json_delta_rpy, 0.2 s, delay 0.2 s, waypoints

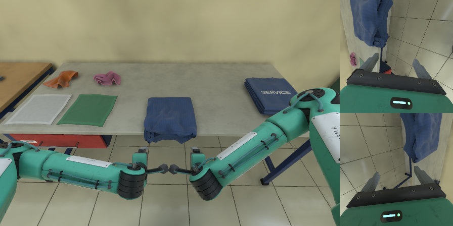R 432 -101 869, 67 0 -75, 75 0 67, 100. L 433 106 870, 66 -1 -75, -75 1 -66, 100. Base. Head 0 46. Camera 135 0 1474, 70 0 -72, 0 -100 0

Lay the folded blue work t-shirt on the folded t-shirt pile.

{"right": {"position": {"x": 40.0, "y": -0.1, "z": -20.0}, "rotation": {"roll": -0.2, "pitch": -13.7, "yaw": 0.4}}, "left": {"position": {"x": 40.0, "y": -0.1, "z": -20.0}, "rotation": {"roll": 0.0, "pitch": -13.7, "yaw": 0.1}}, "base": {"forward": 0.1, "left": -0.2, "turn_left": 0.0}}
